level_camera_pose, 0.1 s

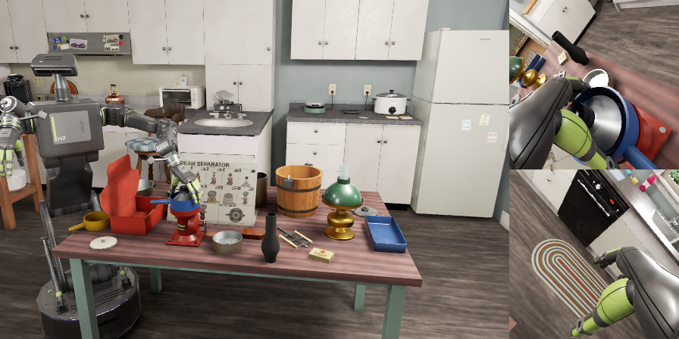R -832 386 1240, 0 100 0, 14 0 -99, 96, tips 15 -12 123, 24 105 125, 6 107 125, -10 41 66, -21 39 60. L -281 565 1415, 0 100 1, -85 -1 53, 96, tips 17 21 119, 22 -112 121, 5 -110 125, -12 -106 122, -28 -103 103. Base. Camera 748, 0 30 95, 100 -1 0
R292596560500600500514500401096t500500500i500500500m500500500r500500500l500500500 L430641604500600501415499553096t500500500i500500500m500500500r500500500l500500500 B500500500

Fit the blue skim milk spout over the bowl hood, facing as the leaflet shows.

R295602565500600500515500401096t500501500i500501500r500500499l500500499 L430641604500600501416499554096t497504497i500496497m501495497r500494497l500496497
